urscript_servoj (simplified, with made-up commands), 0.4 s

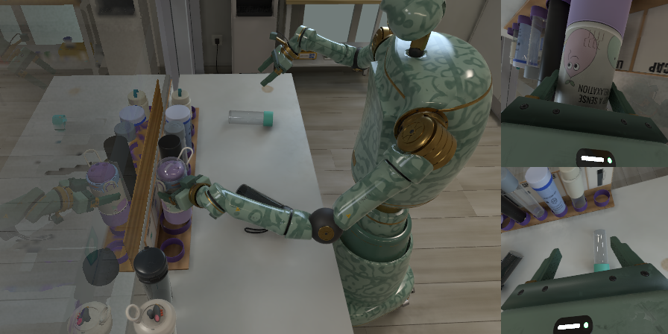R joints 8 51 8 130 75 -91 45, 479 -357 264, 69 12 -71, 17 -99 -1, 92. L joints 45 19 -20 68 77 -51 -27, 710 185 195, 73 -54 -42, 60 80 0, 84. Torso joints 319. Base. Camera 429 963 1074, 5 -71 -70, -100 -9 2
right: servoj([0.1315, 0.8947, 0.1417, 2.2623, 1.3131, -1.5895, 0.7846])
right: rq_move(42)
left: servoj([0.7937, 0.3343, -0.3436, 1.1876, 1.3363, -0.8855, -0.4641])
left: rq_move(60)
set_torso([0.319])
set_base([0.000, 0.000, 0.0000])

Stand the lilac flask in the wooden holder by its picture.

right: servoj([0.1304, 0.8945, 0.1428, 2.2629, 1.3130, -1.5890, 0.7841])
left: servoj([0.8371, 0.2805, -0.3397, 1.0248, 1.3840, -0.8287, -0.6222])
left: rq_move(83)
set_base([0.000, 0.000, -0.0002])
